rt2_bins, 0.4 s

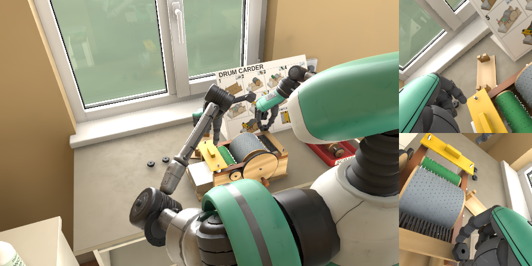R 604 -161 988, 1 -2 -100, 25 97 -1, 8, tips 4 30 125, 25 61 126, 7 45 70, -10 42 62, -22 41 55. L 542 72 1053, -1 3 -100, -100 -1 1, 35, tips 15 -12 124, 15 -81 125, 7 -43 74, -10 -41 66, -21 -39 60. Base. Camera -215 331 1655, 77 -22 -59, -31 -95 -5

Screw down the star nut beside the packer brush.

0 128 128 128 128 128 128 227 121 124 128 133 132 129 128 128 128 128 128 128 128 128 128 128 128 128 128 128 128 162 128 128 128 128 128 128 128 128 128 128 128 128 128 128 128 128 128 128
